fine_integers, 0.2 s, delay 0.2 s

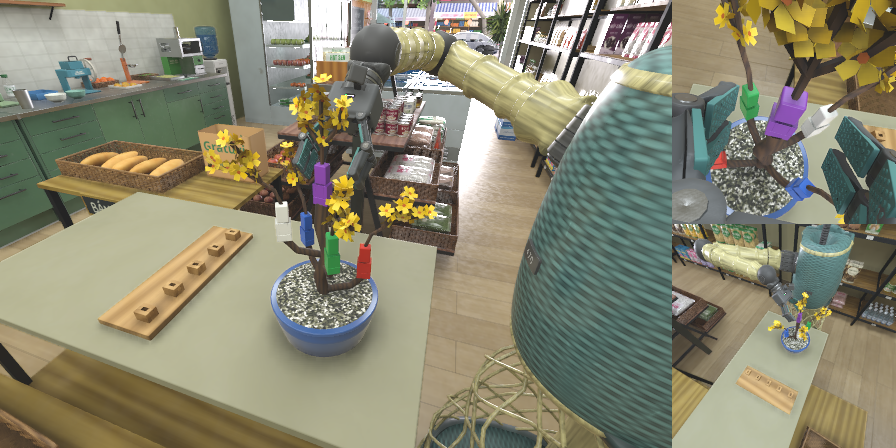R 522 3 1185, 16 73 -66, 98 -21 0, 81. Base. Camera 396 451 1375, 21 -82 -53, -97 -25 0
52187,328,118518,-19197,-15541,-8713,8091,0,0,0

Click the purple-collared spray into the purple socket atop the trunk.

52152,343,118527,-19194,-15536,-8715,11181,4,0,-3
